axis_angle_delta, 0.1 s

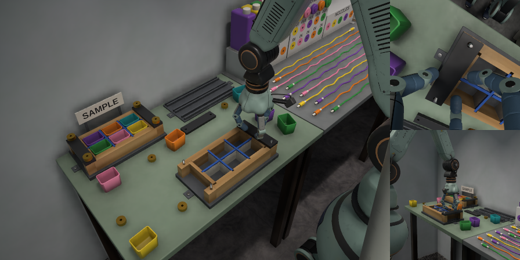R 341 -28 867, 0 -6 -100, 1 100 -6, 44, tips 0 -35 147, 23 15 145, -23 15 145. Base. Camera -93 534 1496, 59 -46 -67, -65 -76 -5

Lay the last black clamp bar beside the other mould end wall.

position: 1.3 0.3 2.1; rotation: 0.09 0.00 -1.00 5.5; gripper: 5.5; thumb: 0.0 -0.2 0.0; index: 0.8 0.3 0.2; middle: -0.6 0.3 0.2
